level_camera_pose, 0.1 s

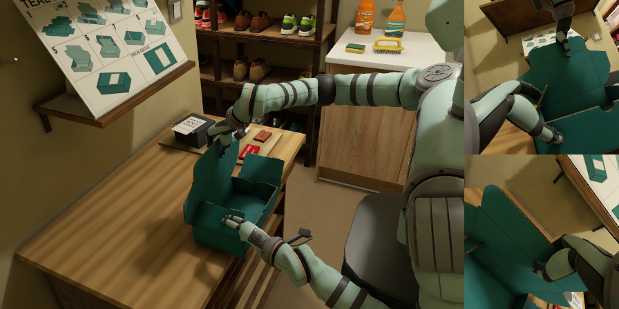R -60 564 831, -2 100 1, -89 -2 45, 0, tips 13 33 103, 17 44 103, 3 44 105. L -9 686 670, -37 59 71, 74 65 -15, 74, tips 12 5 104, 18 -82 105, 3 -82 105. Base. Camera 767, -2 56 83, 100 4 0
R485641458498600501411498545000t500500500i500500500m500500500 L498671417463559571574565485074t500500500i500500500m500500500 B500500500

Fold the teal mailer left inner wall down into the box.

R486642457498600502411497545000t502513494i500494497m501491496 L497673421470569566578558475059t502495501i501501500
